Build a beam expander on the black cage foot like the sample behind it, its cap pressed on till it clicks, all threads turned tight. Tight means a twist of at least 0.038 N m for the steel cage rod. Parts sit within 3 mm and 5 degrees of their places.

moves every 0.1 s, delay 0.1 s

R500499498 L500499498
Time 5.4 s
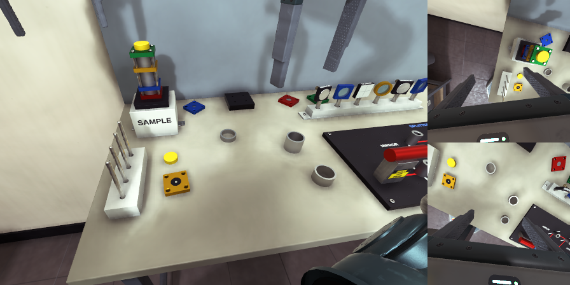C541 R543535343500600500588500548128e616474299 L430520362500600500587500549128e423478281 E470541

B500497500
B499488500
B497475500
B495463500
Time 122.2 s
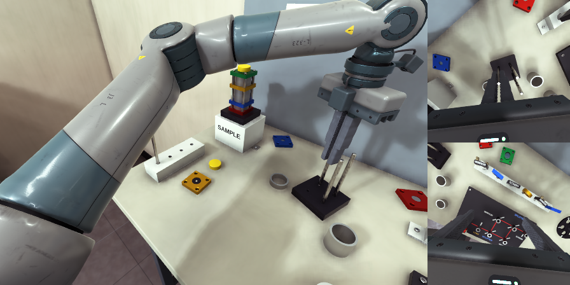C535 R616538263500600500591500460128e625476178 L566570340500600500533500405007e483517352 E523535

L499502500500479499510
L499501500500458499500e498492498
L499499500500441499500
L499497499500434499500
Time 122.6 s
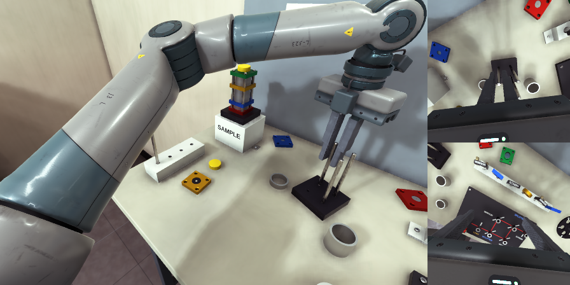C535 R616538263500600500591500460128e625476178 L566571340500600500549500413017e483517351 E523535

L498497499500432500500e498483494
L499498499500431500500
L499498500500431500500
L499499499500431499500
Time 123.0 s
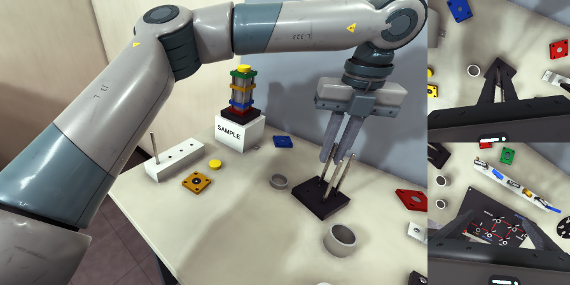C535 R616538263500600500591500460128e625476178 L566571340500600500598500480017e482511350 E523535

L499498500500432499500e498482492
L498499499500432499500
L498498500500431499500
L498499499499431500500
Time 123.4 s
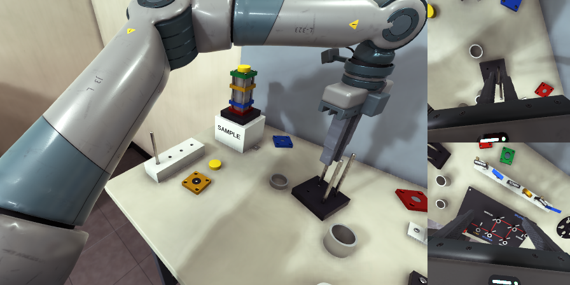C535 R616538263500600500591500460128e625476178 L566571340500600500584500554017e481505347 E523535

L499499500499431500500e501481488
L499499500500432500500
L499499499500432499500
L499498499500431499500
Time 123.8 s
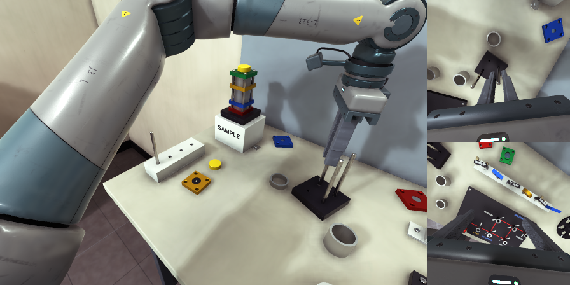C535 R616538263500600500591500460128e625476178 L566570340500600500521500598017e481499343 E523535

L499499499500431499500e503479485
L499499500500431500500
L499499500500432500500
L499499500500432500500
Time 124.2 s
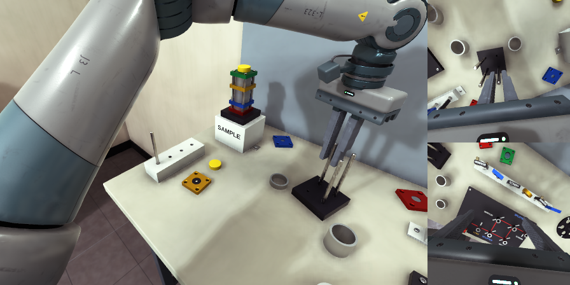C535 R616538263500600500591500460128e625476178 L566571340500600500446500584017e481492338 E523535

L498499499500432500500e507479479
L498499499500431500500
L498498500500431500500
L499499500500431500500
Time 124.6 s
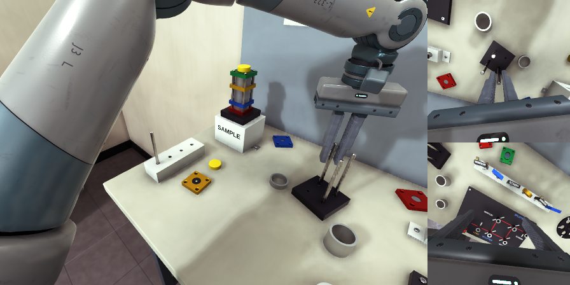C535 R616538263500600500591500460128e625476178 L566570340500600500402500522017e483485332 E523535

L499499500500432499500e512480473
L499499500500432500500
L499498499500432500500
L499498499500435500500
